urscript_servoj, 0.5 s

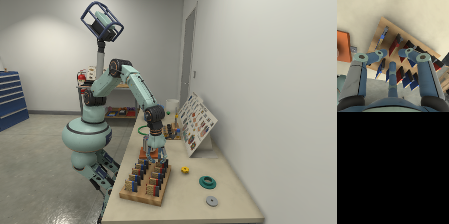R joints 45 41 80 13 48 52, 419 -422 102, 9 -2 -100, -25 -97 0, 30, tips 0 -23 147, 20 12 146, -20 11 146. Torso joints 247. Base. Camera 407 -1137 612, 7 94 -33, 100 -6 5
servoj([0.7866, 0.7171, 1.4034, 0.2203, 0.8385, 0.9061])
rq_move(201)
set_thumb([0.000, -0.023, 0.147])
set_index([0.020, 0.012, 0.146])
set_middle([-0.020, 0.011, 0.146])
set_torso([0.247])
set_base([0.000, 0.000, 0.0000])

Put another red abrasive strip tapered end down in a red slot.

servoj([0.7837, 0.7603, 1.3899, 0.2256, 0.8083, 0.8988])
rq_move(231)
set_thumb([0.000, -0.017, 0.146])
set_index([0.014, 0.008, 0.145])
set_middle([-0.014, 0.008, 0.145])
